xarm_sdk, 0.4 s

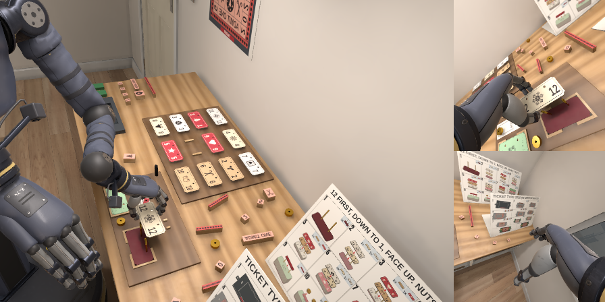R 572 -215 407, 0 0 -100, 100 0 0, 96, tips 15 -12 123, 21 106 124, 4 106 125, -13 107 122, -28 104 102. L 491 122 97, 2 2 -100, -67 -74 -3, 48, tips 16 -15 124, 24 -78 125, 6 -77 125, -10 -43 56, -22 -42 51. Base. Camera 880 -425 882, -24 73 -64, 92 39 10
right.set_servo_cartesian([571.7, -214.7, 407.0, -180.0, 0.0, 90.0])
right.set_gripper_position(850)
right.move_thumb(14.9, -12.0, 123.1)
right.move_index(21.1, 105.6, 124.2)
right.move_middle(3.9, 106.3, 125.3)
right.move_ring(-12.5, 106.7, 121.6)
right.move_little(-28.1, 104.4, 102.2)
left.set_servo_cartesian([490.5, 121.9, 97.3, -178.4, -0.1, -42.1])
left.set_gripper_position(421)
left.move_thumb(15.6, -14.8, 124.0)
left.move_index(23.6, -77.5, 125.3)
left.move_middle(6.5, -77.2, 125.3)
left.move_ring(-9.8, -42.9, 56.0)
left.move_little(-21.9, -41.9, 50.5)
base.move(0.0, 0.0, 0.0)

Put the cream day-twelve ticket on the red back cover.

right.set_servo_cartesian([571.6, -214.2, 407.2, -180.0, 0.0, 90.0])
left.set_servo_cartesian([484.5, 104.1, 95.2, -178.1, 0.3, -42.6])
left.set_gripper_position(293)
left.move_thumb(15.6, -26.8, 123.0)
left.move_index(22.7, -71.6, 125.1)
left.move_middle(6.3, -72.0, 124.2)
left.move_ring(-9.9, -42.7, 56.0)
left.move_little(-21.4, -41.5, 50.7)
